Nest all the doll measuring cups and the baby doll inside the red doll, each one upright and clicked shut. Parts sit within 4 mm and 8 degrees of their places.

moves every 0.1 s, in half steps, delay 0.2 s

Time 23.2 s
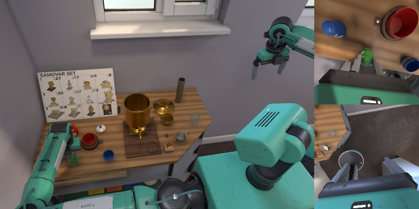C546 R627638431518598500597482516110e695605384 L404738382500600500597500523032e418671290

L503514498
L503520498
L501526497
hold
hold
L501520497
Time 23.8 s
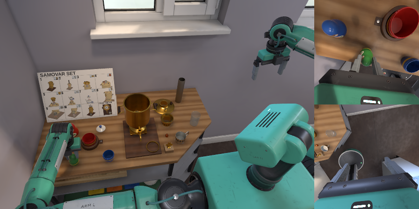C546 R628638431518598500597482516110e695605384 L404739382498600500597502523032e418670290

hold
hold
L502508496
L502498496
L506484499
L514468501
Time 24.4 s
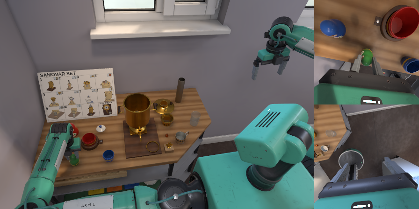C546 R627639431518598500597482516110e695605384 L404739382499600500597500523032e418670290

L542456507
L569456516
L586454522
L596452526
L603456523
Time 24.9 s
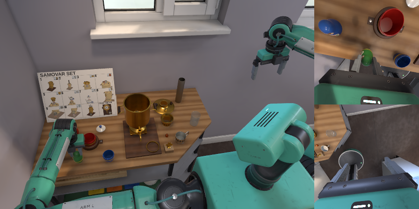C546 R627638431518598500597482516110e695605384 L412732384500600500597500523032e418670290

L603464519
L589476516502500499500
L567488510
L538496505
L514498501
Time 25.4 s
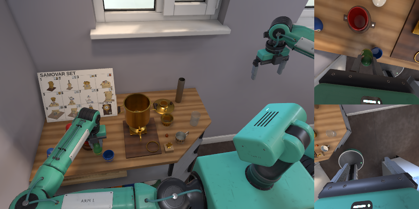C546 R627638431518598500597482516110e695605384 L437723389500600500597500523032e417668297

L503498498
hold
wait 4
L502500499
hold
hold
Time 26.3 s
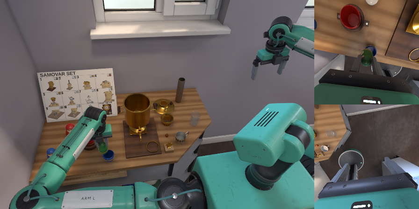C546 R627638431518598500597482516110e695605384 L441723390500600500597500523032e417667299

hold
L517508497
L530522496
L528542497
L518554498
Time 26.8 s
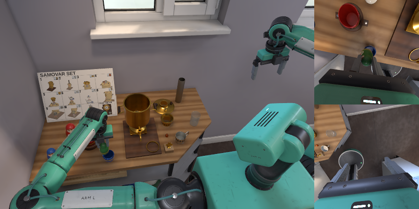C546 R627638431518598500597482516110e695605384 L443725390500600500597500523032e417667300

L509552499
Re496500505 L503542498e499496510
L502528499
L502516499
L502508496
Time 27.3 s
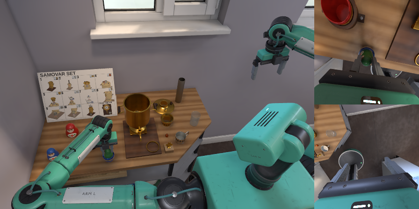C546 R627638431518598500597482516110e695605384 L446737390500600500597500523032e417668302

hold
L501502497
hold
L502502499500500500534
L502500499
L502498499
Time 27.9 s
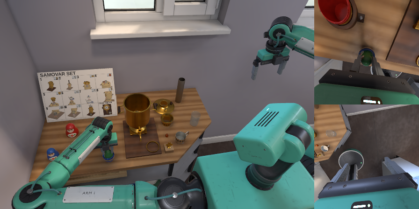C546 R627638431518598500597482516110e695605384 L446739390500600500597500523032e417668302

hold
L501492497
L501478497
L496462500
L477452509
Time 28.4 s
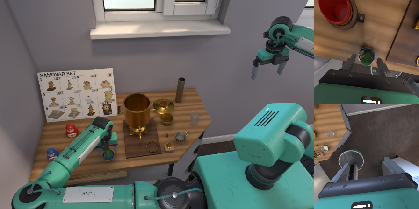C546 R627638431518598500597482516110e695605384 L446738390500600500597500523066e417668302

L455450518
L428456521
L410462518
L394474511498500501500
L392488503
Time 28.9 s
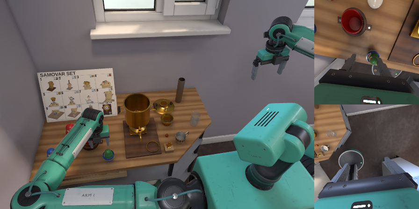C546 R627638431518598500597482516110e695605384 L435727394500600500597499523066e417667301

L390500497
L393510493
L392516489
L394518488
L394518488e501494521
